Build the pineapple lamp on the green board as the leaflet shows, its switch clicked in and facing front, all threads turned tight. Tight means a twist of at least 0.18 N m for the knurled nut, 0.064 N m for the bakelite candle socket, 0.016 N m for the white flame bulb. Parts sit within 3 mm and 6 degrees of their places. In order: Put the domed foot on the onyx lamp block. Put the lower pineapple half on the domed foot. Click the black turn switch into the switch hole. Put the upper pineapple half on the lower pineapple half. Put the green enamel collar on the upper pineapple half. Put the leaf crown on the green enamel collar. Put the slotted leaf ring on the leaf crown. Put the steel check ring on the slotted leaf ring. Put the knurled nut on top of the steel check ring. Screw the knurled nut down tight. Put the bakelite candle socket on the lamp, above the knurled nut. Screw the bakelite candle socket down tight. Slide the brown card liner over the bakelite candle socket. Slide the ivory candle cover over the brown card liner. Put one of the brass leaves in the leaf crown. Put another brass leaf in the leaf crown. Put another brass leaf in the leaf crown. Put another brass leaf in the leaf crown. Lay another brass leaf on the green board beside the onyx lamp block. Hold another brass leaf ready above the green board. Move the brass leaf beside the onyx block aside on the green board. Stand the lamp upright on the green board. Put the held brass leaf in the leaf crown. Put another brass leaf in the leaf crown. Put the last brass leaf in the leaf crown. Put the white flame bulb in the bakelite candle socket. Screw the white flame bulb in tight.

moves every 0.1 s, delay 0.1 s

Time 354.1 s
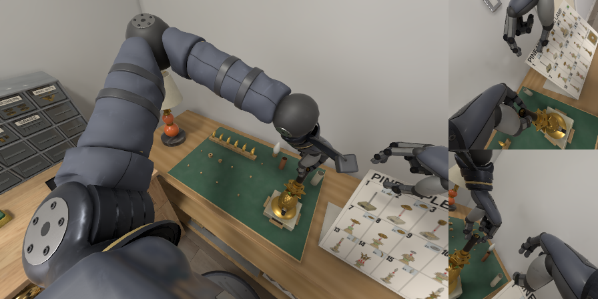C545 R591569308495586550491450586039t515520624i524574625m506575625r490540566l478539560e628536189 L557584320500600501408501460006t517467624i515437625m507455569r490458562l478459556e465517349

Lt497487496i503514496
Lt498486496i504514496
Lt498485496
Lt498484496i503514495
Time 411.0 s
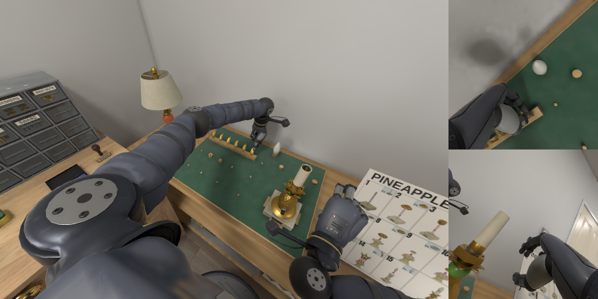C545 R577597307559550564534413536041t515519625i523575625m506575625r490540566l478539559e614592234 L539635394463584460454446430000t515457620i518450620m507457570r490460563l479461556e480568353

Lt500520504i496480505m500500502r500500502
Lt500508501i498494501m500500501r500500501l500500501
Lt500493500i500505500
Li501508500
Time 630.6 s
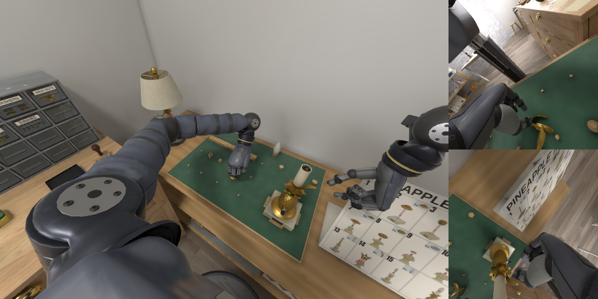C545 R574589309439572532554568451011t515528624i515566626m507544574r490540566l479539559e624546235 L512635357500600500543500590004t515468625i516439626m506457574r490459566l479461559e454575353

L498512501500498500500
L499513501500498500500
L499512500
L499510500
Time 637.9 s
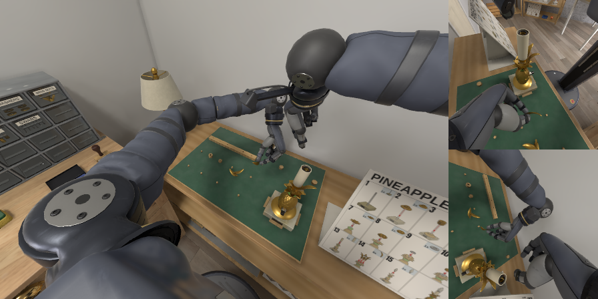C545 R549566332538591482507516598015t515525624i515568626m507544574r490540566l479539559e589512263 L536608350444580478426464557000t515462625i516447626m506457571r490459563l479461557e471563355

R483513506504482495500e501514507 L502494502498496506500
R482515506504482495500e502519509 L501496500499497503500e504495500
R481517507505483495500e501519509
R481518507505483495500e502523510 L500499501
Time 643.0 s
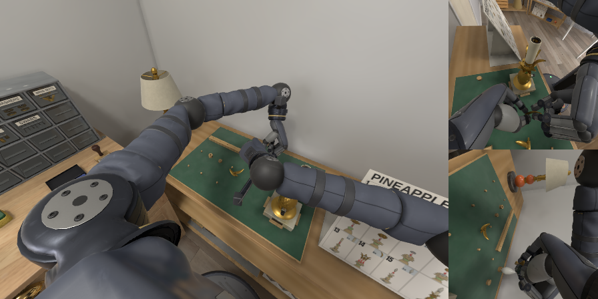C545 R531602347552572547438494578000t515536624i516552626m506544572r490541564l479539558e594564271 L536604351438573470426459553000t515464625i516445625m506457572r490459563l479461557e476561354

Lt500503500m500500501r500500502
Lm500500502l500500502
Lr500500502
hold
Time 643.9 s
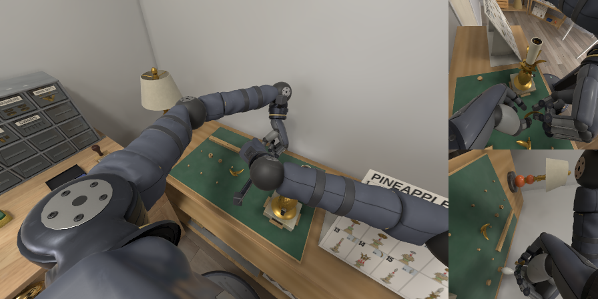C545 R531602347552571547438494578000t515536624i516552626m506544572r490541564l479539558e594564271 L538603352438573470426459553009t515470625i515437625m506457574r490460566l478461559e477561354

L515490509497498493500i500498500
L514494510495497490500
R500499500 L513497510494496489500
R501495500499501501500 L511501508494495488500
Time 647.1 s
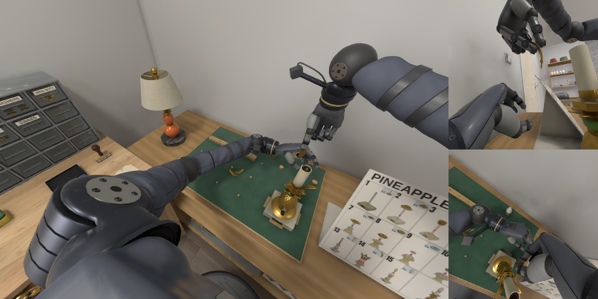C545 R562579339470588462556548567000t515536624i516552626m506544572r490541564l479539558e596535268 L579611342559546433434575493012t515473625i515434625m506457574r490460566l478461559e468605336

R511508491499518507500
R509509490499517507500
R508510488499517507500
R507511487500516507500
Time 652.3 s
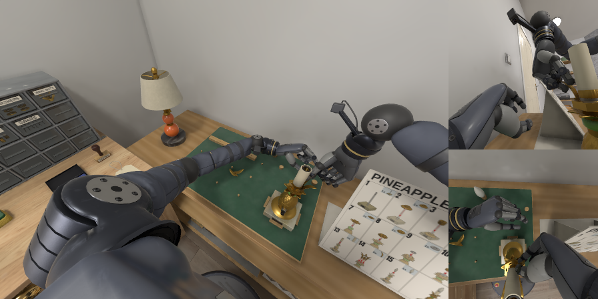C545 R565597324432572486568569526000t515535625i517552626m506544572r490541564l479539558e616551250 L579611342559545433434575493012t515473625i515434625m506457574r490460566l478461559e468605336

R501501501t500497499i499504500
R501501500t500497499i499506500
R501501500t500493499i498515500m500500501r500500501
R501501500t500492500i497519501l500500501
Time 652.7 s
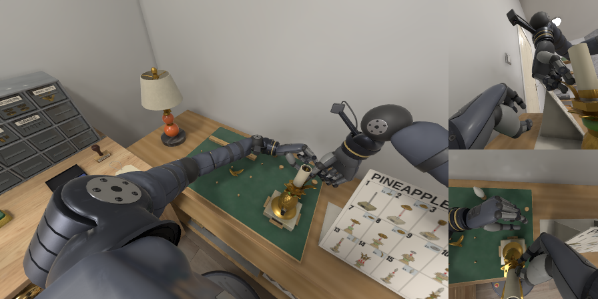C545 R566598324432572486568569526001t515531624i516552626m506544572r490541564l479539558e616551250 L579611342559545433434575493012t515473625i515434625m506457574r490460566l478461559e468605336

R501500501t500496500i499511499m500500502
R504498501t500500501i500503499r500500501l500500501
R506495501t500502500l500500501
R509493502 L498500501501501501500
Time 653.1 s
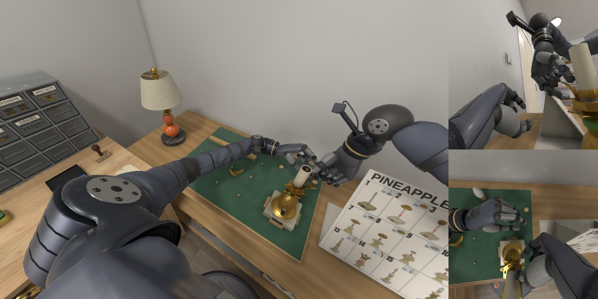C545 R567597324432572486568569526013t515527625i515565625m507544574r490541565l479539559e616552250 L579611342559545433434575493012t515473625i515434625m506457574r490460566l478461559e468605336

R509491502 L495500502502502502500
R509489503 L491500504505503505500
R508487504 L488501505508505508500
R505484506 L485501507511507509500
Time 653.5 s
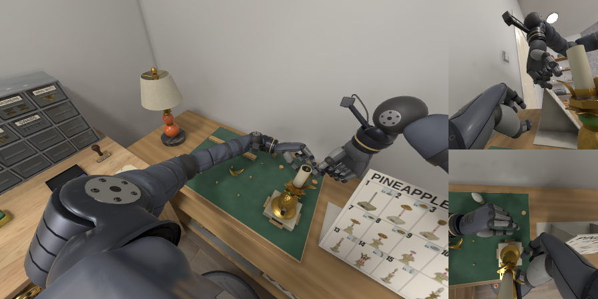C545 R571593325432572486568569526011t515528624i515565625m507544574r490541566l479539559e616550250 L576611343554552434430572500012t515473625i515434625m506457574r490460566l478461559e467603337

R503482508 L483503507513509509500
R502481508 L483504507514510508500
R501480508 L484504506515510508500
R500478509 L485505505515510507500
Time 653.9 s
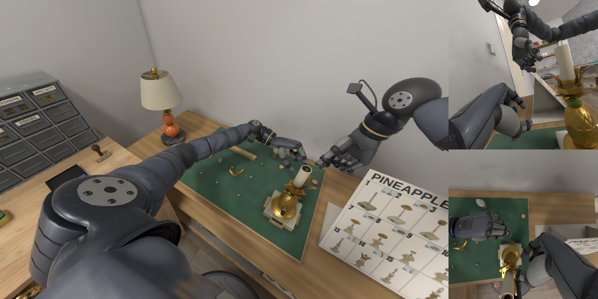C545 R573586329432572486568569526011t515528624i515565625m507544574r490541566l479539559e614546252 L568614346538570440423560522012t515473625i515434625m506457574r490460566l478461559e466595343

R500476511e491485508 L485505505515511505500
R498474513e488481510 L485506504515511504500
R496473514e485483514 L485506504514511503500
R495474513e485485512 L486508504514512502500
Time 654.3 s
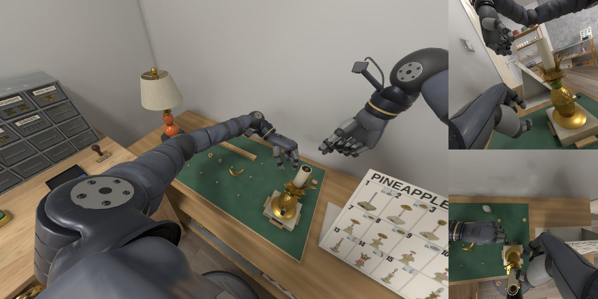C545 R572575334432572486568569526011t515528624i515565625m507544574r490541566l479539559e610540257 L561617349523585453425547546012t515473625i515434625m506457574r490460566l478461559e466589347

R496477512e485487513 L486508504514513502500
R498483509 L487508503514513501500
R499489506 L487508502514513500500
R499495502 L487509501513514499500e498492504
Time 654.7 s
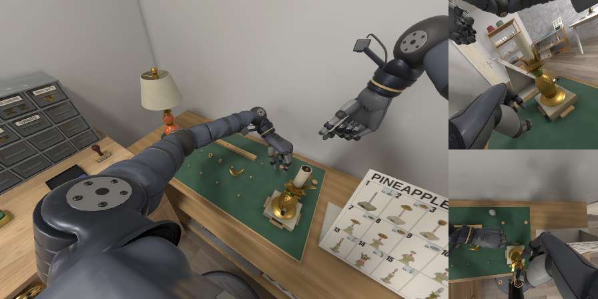C545 R571566339432572486568569526011t515528624i515565625m507544574r490541566l479539559e604534262 L555621351515594468435533568012t515473625i515434625m506457574r490460566l478461559e466585349

L487509501512514499500
R500500500 L487509502512514498500
L487509502512515497500
L487510502511516497500
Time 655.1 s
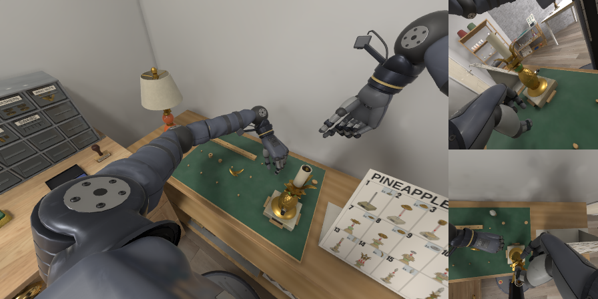C545 R570565339432572486568569526011t515528624i515565625m507544574r490541566l479539559e603534262 L549625353512598484452520586012t515473625i515434625m506457574r490460566l478461559e465583350

L486510502510516498500
L486509502509516497500
L487509502509516496500
L487509501508516497500
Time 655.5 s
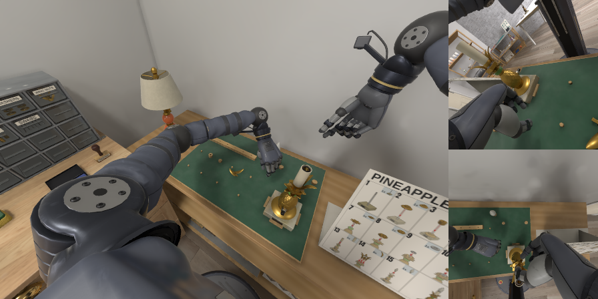C545 R570565339432572486568569526011t515528624i515565625m507544574r490541566l479539559e603534262 L543629354514599495475508597012t515473625i515434625m506457574r490460566l478461559e463582350

L487508501507517497500
L487507502506518497500
L486507503506517497500
L486506503505517498500e496495502
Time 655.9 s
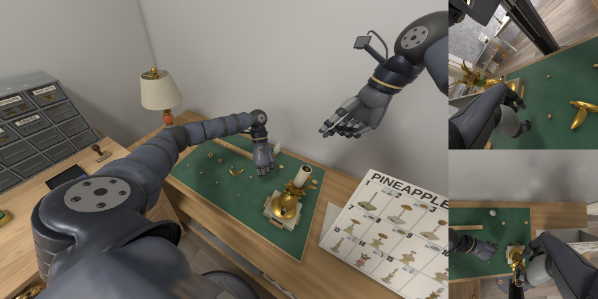C545 R570565339432572486568569526011t515528624i515565625m507544574r490541566l479539559e603534262 L538633355519598501501498600012t515473625i515434625m506457574r490460566l478461559e461582350

L486505503504518498500
L487502503503519499500
L487502502502519500500
L487500503502519501500
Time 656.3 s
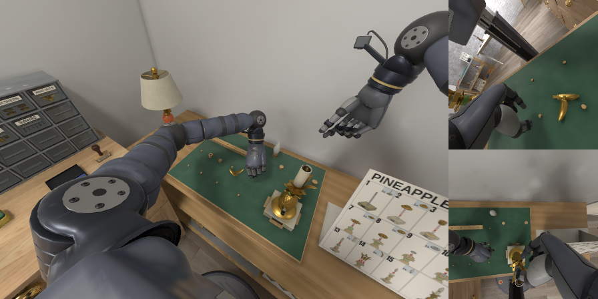C545 R570565339432572486568569526011t515528624i515565625m507544574r490541566l479539559e603534262 L532635356522598501528492596012t515473625i515434625m506457574r490460566l478461559e460581351

L487499503502518502500
L487497503502518502500
L487497503502519503500e503488504
L488496504502519504500e505481506
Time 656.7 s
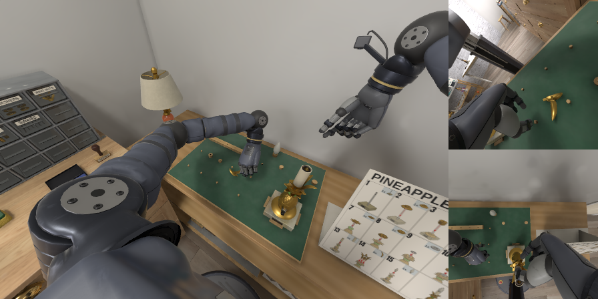C545 R570565339432572486568569526011t515528624i515565625m507544574r490541566l479539559e603534262 L526634358520598498554491584012t515473625i515434625m506457574r490460566l478461559e460579351

L488495504502518505500e505479506
L488495503502517506500e506477506
L488495503502517506500e506478505
L489496503502517506500e508479504
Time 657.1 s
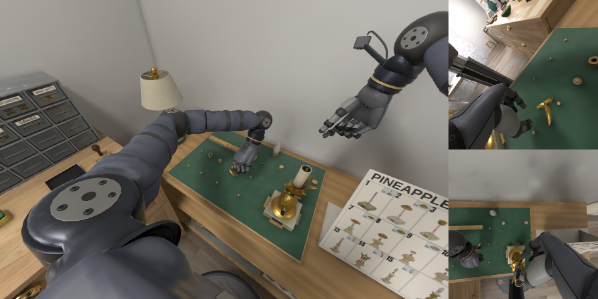C545 R570565339432572486568569526011t515528624i515565625m507544574r490541566l479539559e603534262 L520632359512599497575493565012t515473625i515434625m506457574r490460566l478461559e462570354

L490497502503516506500e508482503
L493499501503513506500e508485502
L494501501503509505500e509487502
L496504501502506503500e507491501
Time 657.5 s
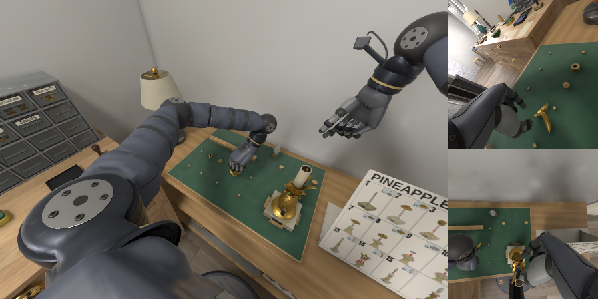C545 R571565339432572486568569526011t515528624i515565625m507544574r490541566l479539559e603534262 L516631360503600499588498547012t515473625i515434625m506457574r490460566l478461559e465562355

L498505500e503496500
L499504500500501501500e504498500
Le503500500
hold
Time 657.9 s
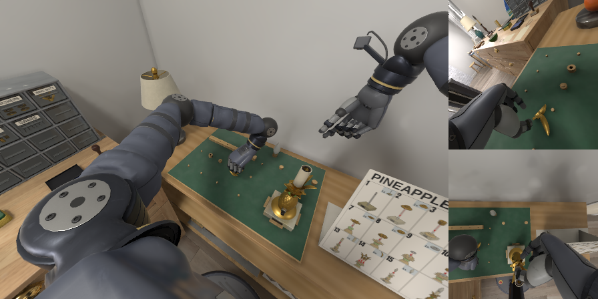C545 R571565339432572486568569526011t515528624i515565625m507544574r490541566l479539559e603534262 L515633360500600500590500544012t515473625i515434625m506457574r490460566l478461559e467560355

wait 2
Lt500501500i500498500
Lt500509501i499488502
Lt500523502i499475502
Lt500533499i500467498
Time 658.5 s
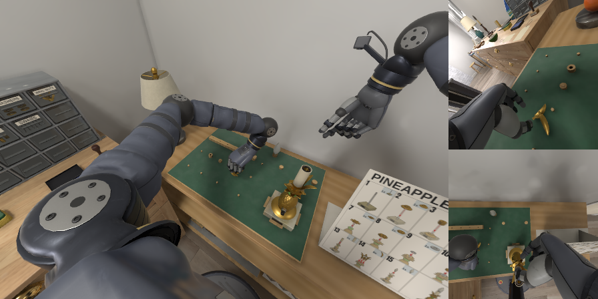C545 R570565339432572486568569526011t515528624i515565625m507544574r490541566l479539559e603534262 L515633360500600500590500544022t515478625i515426627m506457574r490460566l478461559e467560355

Lt501530497i501474496
Lt500518496
Lt500508498
hold
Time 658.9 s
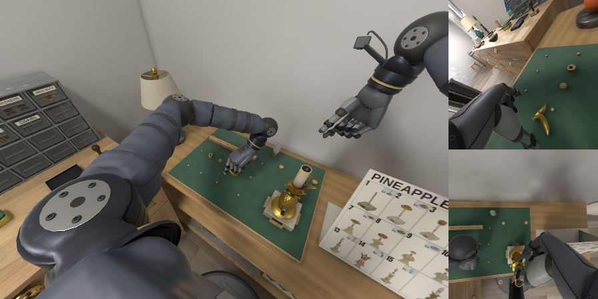C545 R570565339432572486568569526011t515528624i515565625m507544574r490541566l479539559e603534262 L515633360500600500590500544070t515511623i515395624m506457574r490460566l478461559e467560355

hold
Lt500489502i500508502
Li500511502
Lt500488501i500512501
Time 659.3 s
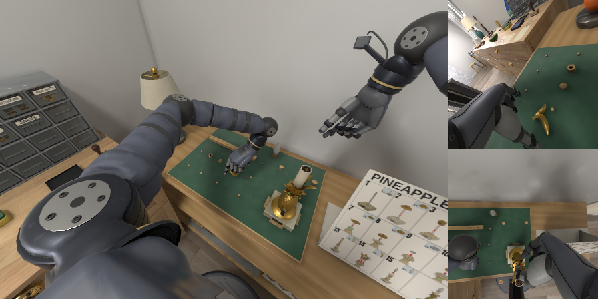C545 R570565339432572486568569526011t515528624i515565625m507544574r490541566l479539559e603534262 L515633360500600500590500544063t515506624i515399625m506457574r490460566l478461559e467560355

Lt500491497i500511494
Lt500491493i500510490
Lt500490487i501512483
Lt501490485i501511488
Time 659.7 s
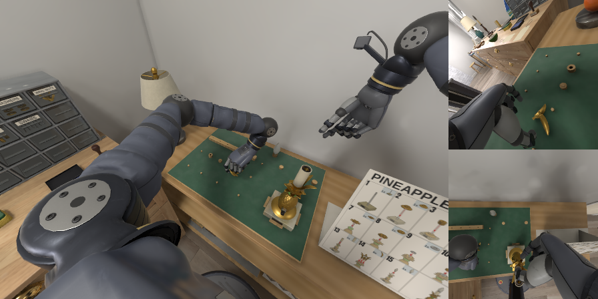C545 R570565339432572486568569526011t515528624i515565625m507544574r490541566l479539559e603534262 L515633360500600500590500544041t515492620i516416618m506457574r490460566l478461559e467560355

Lt501489489i501510493
Lt501488494i501510498
Li501512500
Lt501490499i500505500
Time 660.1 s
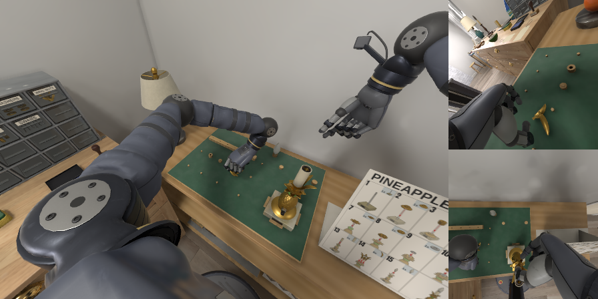C545 R570565339432572486568569526011t515528624i515565625m507544574r490541566l479539559e603534262 L515633360500600500590500544020t517478607i517430608m506457574r490460566l478461559e467560355

Li501505500
Lt501495500m500500501
Lt499505499i500502499m500500501
Lt499504499i500502499m500500498r500500499l501500499
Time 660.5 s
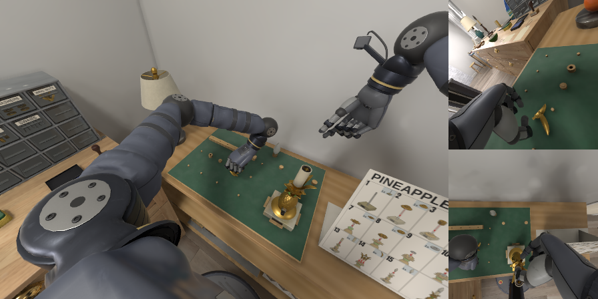C545 R570565339432572486568569526011t515528624i515565625m507544574r490541566l479539559e603534262 L515633360500600500590500544008t518470607i518437608m506457574r490460566l478461559e467560355

Lt500499500i500501500m500499500r500500501l501500500
Lt500499500i500501500m500500499r500500499
Li500501500m500500499r500500498l500500499
Lt501500500i499500500m500500501r500500501l500500501
Lt500498500i500501500m499500500r500501500l500500499
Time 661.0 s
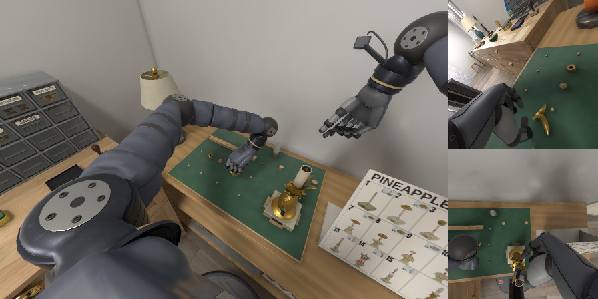C545 R570565339432572486568569526011t515528624i515565625m507544574r490541566l479539559e603534262 L515633360500600500590500544010t517472606i518438608m506457573r490460565l479461559e467560355

Lm500500499r500500499
Lt500499500i500500499m500500501r500500501l500500501
Lt500498500i500499500r500500501
hold
Lt500499500
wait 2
L500503499500498500500
L501506499500496500500
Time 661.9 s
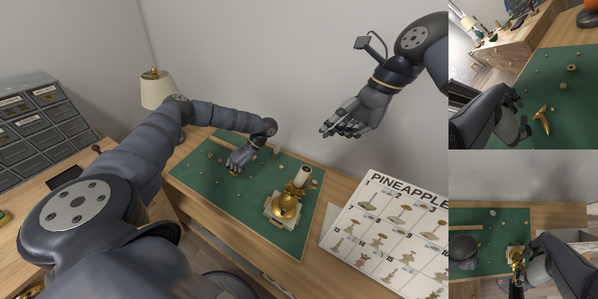C545 R570565339432572486568569526011t515528624i515565625m507544574r490541566l479539559e603534262 L515633360500600500590500544007t517469606i518437608m506457574r490460566l479461560e467560355

L502510499500494500500
L502512499500492500500
L502513498500491500500
L502513498500492500500
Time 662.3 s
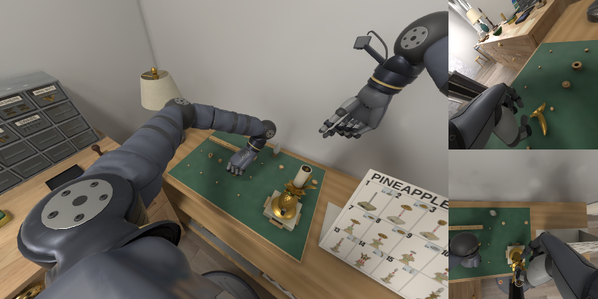C545 R570565339432572486568569526011t515528624i515565625m507544574r490541566l479539559e603534262 L516638360500600500585500553007t517469606i518437608m506457574r490460566l479461560e468562355

L502514498500492500500
L502514499500492500500
L502514499500494500500
L501513499
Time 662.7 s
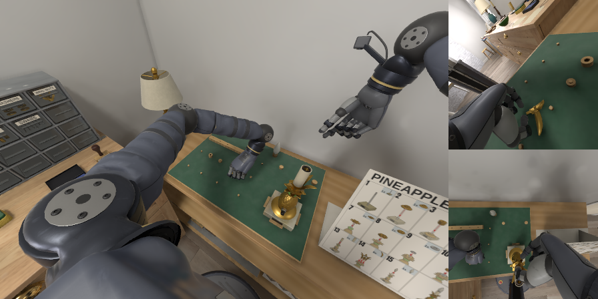C545 R570565339432572486568569526011t515528624i515565625m507544574r490541566l479539559e603534262 L516644359500600500578500563007t517469606i518437608m506457574r490460566l479461560e469566354

L500511499
L500508500
L500504500
hold
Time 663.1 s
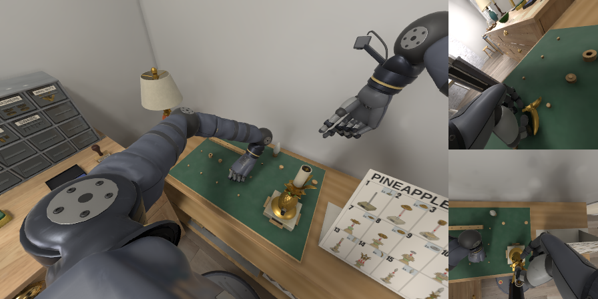C545 R570565339432572486568569526011t515528624i515565625m507544574r490541566l479539559e603534262 L517648359500600500577500564007t517469606i518437608m506457574r490460566l479461560e471569354

L500500500
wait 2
Lt500496500i500504500
Lt500495500i500505500
hold
Li500505500
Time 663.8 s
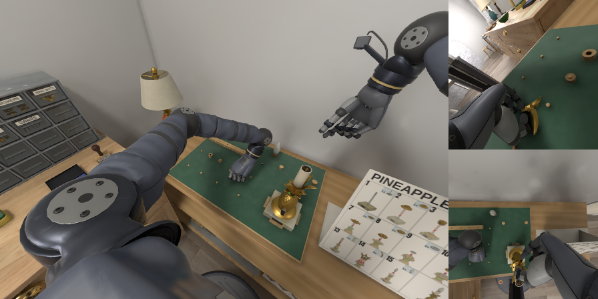C545 R570565339432572486568569526011t515528624i515565625m507544574r490541566l479539559e603534262 L517649359500600500577500563002t517465606i518441608m506457574r490460566l479461560e471569354

Li500505500
Lt500499500i500505500
Lt501498500i501505499
Lt500501500i500501499
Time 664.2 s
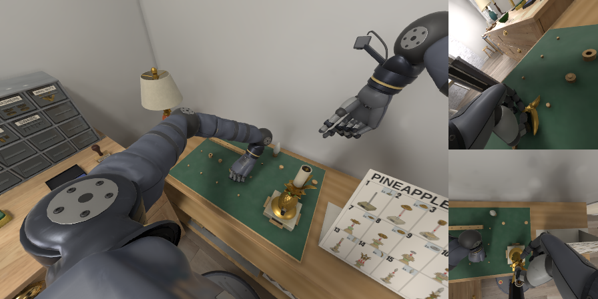C545 R570565339432572486568569526011t515528624i515565625m507544574r490541566l479539559e603534262 L517649359500600500577500563000t517464606i519445609m506457574r490460566l479461560e471569354

Lt500499498i500502498m500500498r500500498l500500498
Lm500500497r500500497
Lt500497499i500503499m500500497r500500497l501500497
Lm500500497r500500497
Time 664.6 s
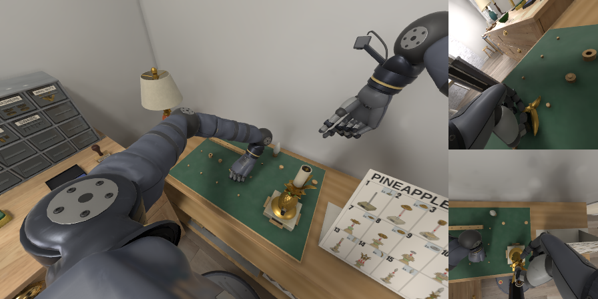C545 R570565339432572486568569526011t515528624i515565625m507544574r490541566l479539559e603534262 L517649359500600500577500563000t517464605i519446607m506457572r490460564l478461558e471569354

Lm500500497r500499498l500499498
Ll500499498
L499500499t501498499r500499499
L498500498
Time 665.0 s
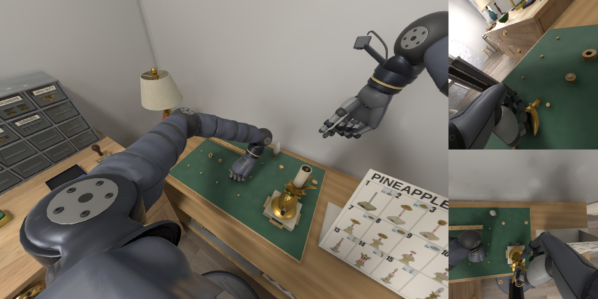C545 R570565339432572486568569526011t515528624i515565625m507544574r490541566l479539559e603534262 L517649359500600500577500563000t517464606i519446608m506457569r490459561l479460555e471569354

L497500497
L496500495
L495500494
L493500493e491496501
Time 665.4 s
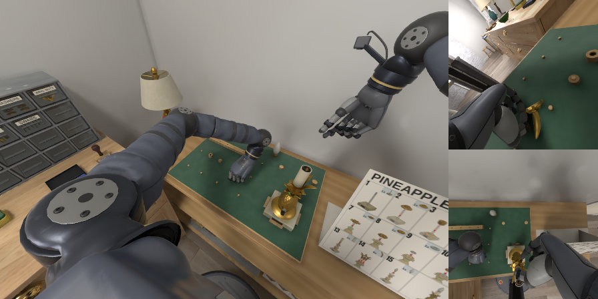C545 R570565339432572486568569526011t515528624i515565625m507544574r490541566l479539559e603534262 L515649358500600500577500563000t518464606i519446608m506457569r490459561l479460555e469569354

L493500493e491496501
L494499493e493497501
L496499495
L497500496
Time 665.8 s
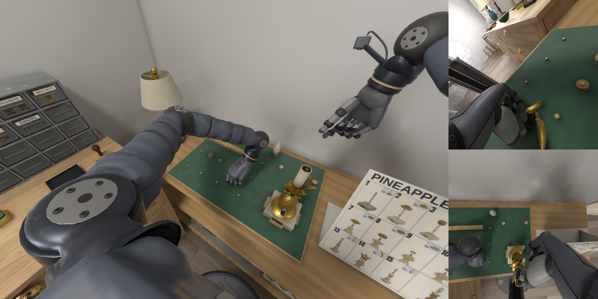C545 R570565339432572486568569526011t515528624i515565625m507544574r490541566l479539559e603534262 L513649355500600500577500563000t518464606i519446608m506457569r490459561l479460555e466568354

hold
L499500499
hold
hold
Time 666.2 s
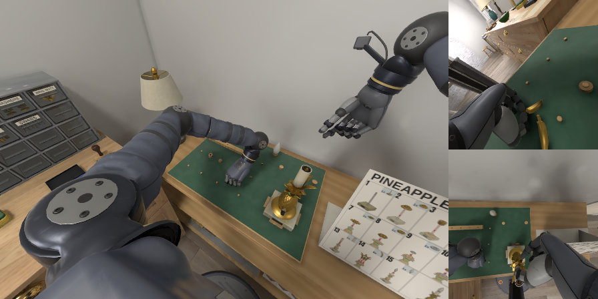C545 R570565339432572486568569526011t515528624i515565625m507544574r490541566l479539559e603534262 L512649354500600500577500563000t518464606i519446608m506457569r490459561l479460555e465568354

Li500501499
Lt500499500i500501500
Lt500501500i500499500
Lt500503500i500498500
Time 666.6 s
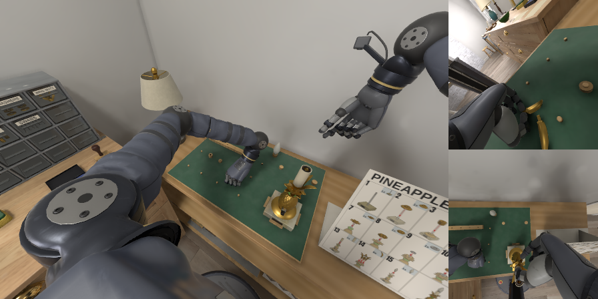C545 R570565339432572486568569526011t515528624i515565625m507544574r490541566l479539559e603534262 L512649354500600500577500563000t518464606i519446608m506457569r490459561l479460555e465568354

Lt500504500i499496500
Lt500505500i499496500
Lt500508501i499489499m500500502r500500502l500500502
Lt500505500l500501503
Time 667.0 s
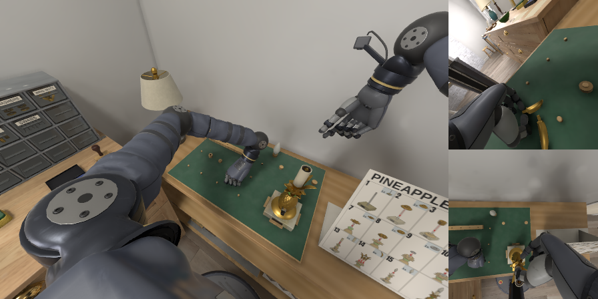C545 R570565339432572486568569526011t515528624i515565625m507544574r490541566l479539559e603534262 L512649354500600500577500563005t517469606i518442608m506457569r490459561l479460555e465568354

Li499494500m500500502
Lm500500504r500500502l500501502
hold
Lr500500502l500500501
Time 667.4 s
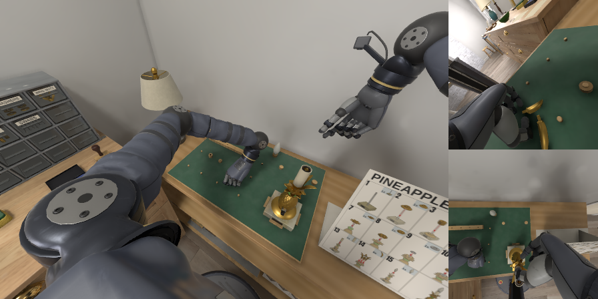C545 R570565339432572486568569526011t515528624i515565625m507544574r490541566l479539559e603534262 L512649354500600500577500563013t517473606i517434608m506457573r490459564l478461558e465568354

hold
Lr500501502
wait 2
L499500502500501500500
L499500504500502500500
L499500505499503501500
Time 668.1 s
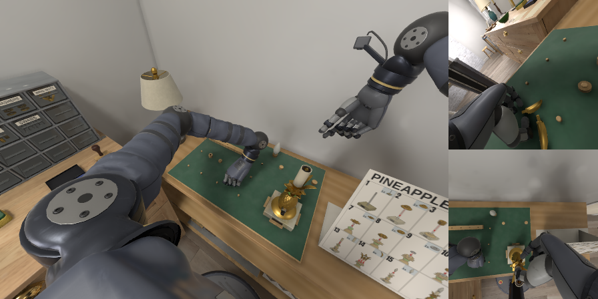C545 R570565339432572486568569526011t515528624i515565625m507544574r490541566l479539559e603534262 L512649355500600500578500563013t518473606i517434608m506457574r491460566l478461559e465568354

L499501505499503502500
L499502504499503501500
L499503502
L499502501500501500500
